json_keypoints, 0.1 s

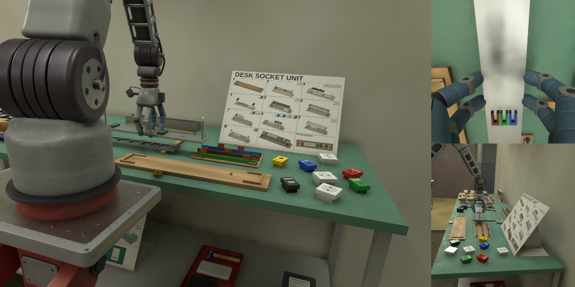R 767 112 64, 0 0 -100, 100 -2 0, 49, tips 18 -32 146, 18 33 146, -18 33 146, -18 -32 146. Base. Camera -65 -368 322, 91 27 -30, 30 -95 4
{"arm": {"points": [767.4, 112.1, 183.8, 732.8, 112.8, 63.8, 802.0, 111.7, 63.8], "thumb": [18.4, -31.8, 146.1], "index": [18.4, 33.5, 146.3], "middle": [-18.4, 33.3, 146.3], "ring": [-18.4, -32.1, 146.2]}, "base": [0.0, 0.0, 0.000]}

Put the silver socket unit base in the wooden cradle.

{"arm": {"points": [730.0, 60.0, 184.9, 701.9, 60.0, 65.2, 756.2, 59.6, 64.7], "thumb": [18.4, -2.4, 135.4], "index": [18.4, -8.2, 129.5], "middle": [-18.4, -8.3, 129.5], "ring": [-18.4, 8.0, 129.8]}}
